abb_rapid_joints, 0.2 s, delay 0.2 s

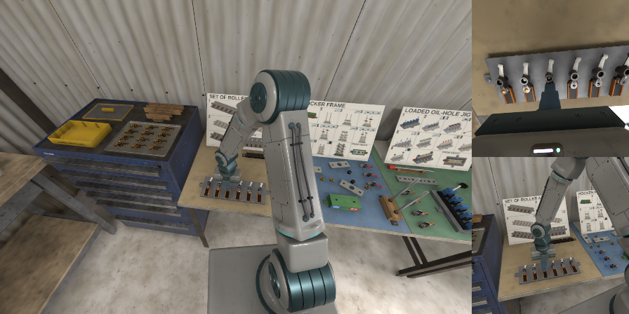R joints -5 38 18 122 -28 24 57, 454 147 44, 0 0 -100, -21 -98 0, 0. Torso joints 550. Base. Head -4 48. Camera 1 144 757, 67 -5 -74, -7 -100 0
MoveAbsJ [-5.4,38.2,18.0,121.7,-27.7,24.0,57.3], vmax, fine, tool0;
g_MoveTo 0.0;
Set_torso [549.9];
Set_base [0.0,0.0,0.0];
Set_head [-4.1,48.0];

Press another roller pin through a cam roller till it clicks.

MoveAbsJ [-5.5,38.7,17.7,121.5,-27.8,23.8,57.2], vmax, fine, tool0;
